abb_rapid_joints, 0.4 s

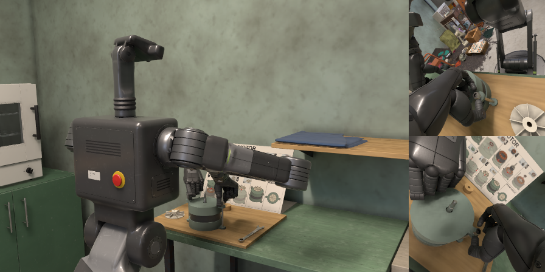R joints 69 39 -87 126 33 -82 78, 406 -82 107, 0 0 -100, 98 18 0, 13, tips 17 27 107, 17 66 107, 7 44 71, -10 40 62, -22 39 57. L joints 67 28 -71 85 105 -91 -83, 403 74 106, 0 1 -100, 74 67 1, 13, tips 18 -27 106, 17 -65 108, 7 -44 71, -10 -40 62, -22 -40 56. Torso joints 322. Base. Camera -832 -853 595, 82 56 -15, 56 -83 -2
T_ROB_R: MoveAbsJ [69.2,39.3,-87.1,126.0,33.3,-82.3,78.1], vmax, fine, tool0;
T_ROB_R: g_MoveTo 12.8;
T_ROB_R: Set_thumb [17.0,26.9,106.6];
T_ROB_R: Set_index [17.4,65.7,107.4];
T_ROB_R: Set_middle [6.5,43.7,71.5];
T_ROB_R: Set_ring [-9.8,40.4,62.4];
T_ROB_R: Set_little [-21.9,39.3,57.0];
T_ROB_L: MoveAbsJ [66.8,28.1,-70.9,85.1,104.5,-91.1,-83.4], vmax, fine, tool0;
T_ROB_L: g_MoveTo 12.6;
T_ROB_L: Set_thumb [17.8,-27.2,106.3];
T_ROB_L: Set_index [17.5,-65.5,107.6];
T_ROB_L: Set_middle [6.5,-44.2,71.1];
T_ROB_L: Set_ring [-10.2,-40.3,62.3];
T_ROB_L: Set_little [-21.8,-39.7,56.4];
Set_torso [322.2];
Set_base [0.0,0.0,0.0];

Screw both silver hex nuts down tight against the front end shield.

T_ROB_R: MoveAbsJ [79.2,47.7,-95.3,118.7,60.5,-47.1,25.6], vmax, fine, tool0;
T_ROB_R: g_MoveTo 11.4;
T_ROB_R: Set_thumb [16.9,28.3,106.2];
T_ROB_R: Set_middle [6.5,43.4,74.0];
T_ROB_R: Set_ring [-9.7,40.4,65.5];
T_ROB_R: Set_little [-20.9,39.3,58.5];
T_ROB_L: MoveAbsJ [60.9,40.3,-67.9,102.6,91.7,-67.2,-41.3], vmax, fine, tool0;
T_ROB_L: g_MoveTo 12.9;
T_ROB_L: Set_thumb [17.8,-26.8,106.3];
T_ROB_L: Set_index [17.4,-65.5,107.5];
T_ROB_L: Set_middle [6.5,-43.4,74.1];
T_ROB_L: Set_ring [-10.2,-40.3,65.4];
T_ROB_L: Set_little [-21.6,-39.7,58.2];
Set_base [0.0,0.1,0.0];
